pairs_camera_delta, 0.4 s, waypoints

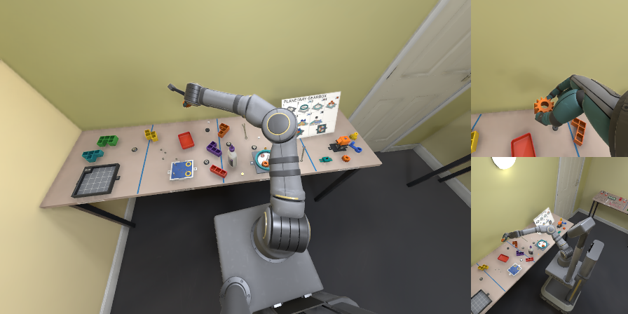R -224 -255 731, -60 25 76, 35 -77 53, 19, tips 13 17 105, 12 59 105, 6 38 52. Base. Camera 716, 0 -57 -82

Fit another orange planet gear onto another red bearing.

position x=+1 y=+0 z=+0 rotation rx=+0.0 ry=+0.0 rz=+0.0 grip=-15 thumb thumb_x=+1 thumb_y=+11 thumb_z=-2 index index_x=+2 index_y=-12 index_z=-2 middle middle_x=+0 middle_y=+0 middle_z=+0 | base forward=-49 left=-113 turn_left=+2.6
